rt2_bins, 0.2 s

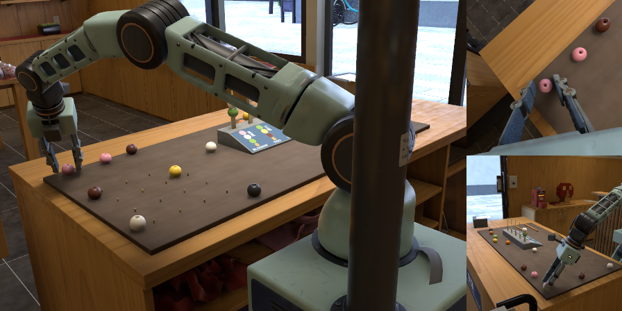R 787 148 46, 43 -22 -87, -46 -89 0, 41. Base. Camera -352 532 468, 74 -58 -35, -63 -77 -5

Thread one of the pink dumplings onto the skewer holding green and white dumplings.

0 128 128 125 128 128 128 180 128 128 128
